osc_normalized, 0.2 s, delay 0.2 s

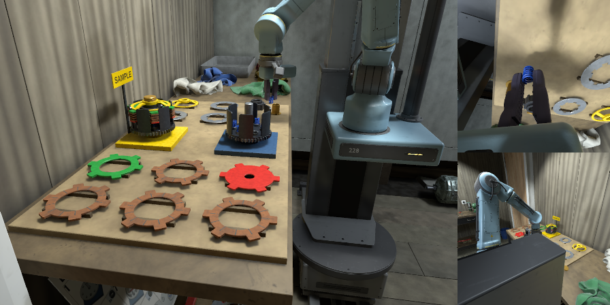R 227 -326 101, 0 1 -100, 50 -87 0, 13. Base. Camera 1194 -283 343, -90 -15 -41, -17 99 0

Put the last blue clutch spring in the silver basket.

[0.273, -0.039, 0.096, 0.000, 0.000, 0.000, 0.73, 0.000, 0.000, 0.000]
